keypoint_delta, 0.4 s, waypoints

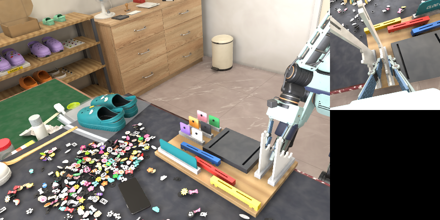R 287 687 732, -39 84 -39, -70 0 71, 22. Base. Camera 771, -6 54 84, 99 11 0

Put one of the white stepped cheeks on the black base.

R496507497 B500500500
